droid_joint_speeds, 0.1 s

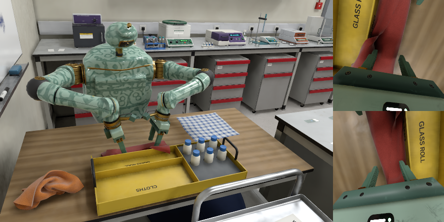R joints 116 29 -103 96 -98 80 -51, 552 -65 834, -2 26 -97, 100 4 -1, 59. L joints 115 33 -101 100 -102 80 -44, 546 79 834, 1 -26 -96, -100 -7 0, 59. Torso joints 166. Base. Camera 1449 -204 1462, -84 31 -44, 33 94 5

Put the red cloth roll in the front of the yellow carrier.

[-0.02, -0.01, 0.00, 0.01, -0.02, -0.02, 0.03, 0.46, -0.02, -0.02, -0.01, -0.03, -0.01, -0.01, -0.01, 0.46, 0.000, 0.000, 0.000, 0.00]
